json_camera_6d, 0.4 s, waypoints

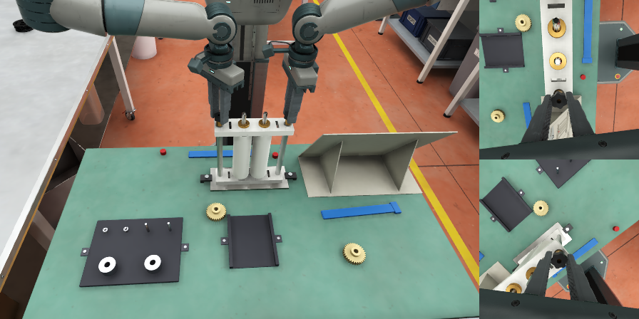R -57 -122 856, -4 67 74, -72 -54 45, 28. L 143 -128 869, -4 67 74, -18 -73 66, 28. Base. Camera 1602, 4 -67 -74
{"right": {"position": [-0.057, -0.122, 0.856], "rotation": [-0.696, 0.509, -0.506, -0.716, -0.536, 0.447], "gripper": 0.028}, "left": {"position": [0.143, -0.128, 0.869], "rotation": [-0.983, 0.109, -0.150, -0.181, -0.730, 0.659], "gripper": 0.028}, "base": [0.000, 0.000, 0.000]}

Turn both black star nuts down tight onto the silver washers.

{"right": {"position": [-0.056, -0.122, 0.855], "rotation": [-0.908, 0.281, -0.309, -0.416, -0.686, 0.597], "gripper": 0.000}, "left": {"position": [0.143, -0.128, 0.870], "rotation": [-0.986, 0.093, -0.137, -0.161, -0.732, 0.662], "gripper": 0.000}, "base": [0.000, 0.000, 0.000]}
